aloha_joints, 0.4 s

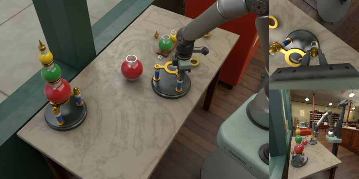R joints -38 20 -26 128 16 35 127, 416 100 136, 0 0 -100, -80 60 0, 25. Torso joints 438. Base. Camera -106 814 1085, 49 -41 -77, -67 -74 -3
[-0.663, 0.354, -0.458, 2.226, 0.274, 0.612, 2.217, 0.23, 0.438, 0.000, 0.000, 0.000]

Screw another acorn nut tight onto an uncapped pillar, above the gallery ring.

[-0.725, 0.368, -0.529, 2.226, 0.323, 0.617, 2.488, 0.00, 0.438, 0.000, 0.000, 0.000]
